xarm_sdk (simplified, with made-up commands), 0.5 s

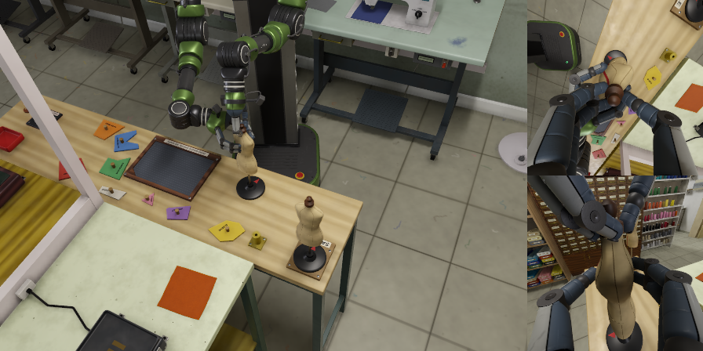R 688 -23 240, 65 75 -17, 76 -65 0, 43, tips 0 -32 145, 12 28 146, -12 28 146. L 692 -25 305, -1 1 -100, 100 -5 -1, 13, tips 0 17 144, 12 -18 147, -12 -10 144. Base. Camera 1709 183 1338, -62 -10 -78, -5 100 -8
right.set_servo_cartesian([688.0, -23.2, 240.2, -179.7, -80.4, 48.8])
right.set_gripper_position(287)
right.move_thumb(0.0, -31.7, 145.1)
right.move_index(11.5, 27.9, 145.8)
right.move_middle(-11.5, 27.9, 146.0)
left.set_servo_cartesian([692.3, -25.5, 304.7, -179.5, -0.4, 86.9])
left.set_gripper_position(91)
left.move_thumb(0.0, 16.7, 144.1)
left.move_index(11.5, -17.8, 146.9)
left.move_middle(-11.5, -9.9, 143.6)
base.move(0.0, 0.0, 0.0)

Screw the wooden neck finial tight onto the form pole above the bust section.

right.set_servo_cartesian([687.7, -25.3, 238.8, -178.3, -80.3, 47.4])
right.set_gripper_position(187)
right.move_thumb(0.0, 3.4, 132.0)
right.move_index(11.5, -0.3, 134.9)
right.move_middle(-11.5, 1.8, 136.9)
left.set_servo_cartesian([694.1, -24.4, 305.8, -179.7, -0.5, 140.3])
left.set_gripper_position(147)
left.move_thumb(0.0, 20.7, 144.2)
left.move_index(11.5, -21.8, 147.0)
left.move_middle(-11.5, -15.0, 143.8)
base.move(-0.1, -0.1, 0.0)
